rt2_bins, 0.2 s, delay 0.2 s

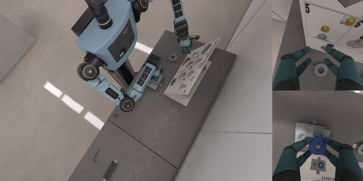R 282 39 98, -1 1 -100, -22 98 1, 26, tips 19 -21 130, 19 21 130, -19 21 130, -19 -21 131. L 390 321 125, 32 8 -94, 26 -97 0, 36, tips 19 26 131, 19 -26 131, -19 -25 131, -19 26 131. Base. Camera 516 -283 995, -32 15 -94, 83 53 -19

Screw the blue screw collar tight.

0 128 127 128 127 128 146 189 128 124 129 128 135 130 128 134 130 128 121 130 128 128 128 128 128 128 173 128 128 128 128 128 128 128 128 128 128 128 128 128 128 128
